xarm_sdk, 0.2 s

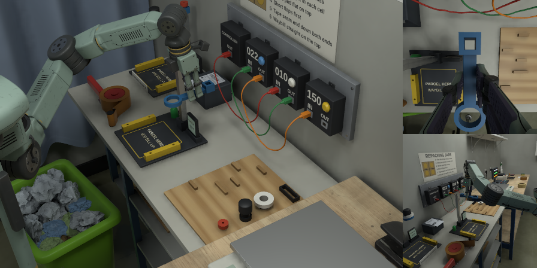R 726 -202 228, 16 -7 -98, -36 -93 1, 19. Camera -363 -1208 1165, 60 54 -60, 64 -77 -6
arm.set_servo_cartesian([726.2, -202.5, 227.9, 179.5, -10.1, -20.8])
arm.set_gripper_position(136)

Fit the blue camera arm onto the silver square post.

arm.set_servo_cartesian([730.7, -160.2, 257.9, 180.0, -10.2, -20.9])
arm.set_gripper_position(88)
